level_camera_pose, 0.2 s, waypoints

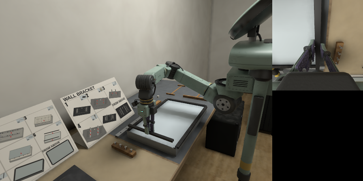R 18 456 681, -1 100 0, -61 0 -79, 16. Base. Camera 548, -3 34 94, 100 9 0
R505614420499600500439500421016 B500500500

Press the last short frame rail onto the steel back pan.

R506617421500600500439500421000
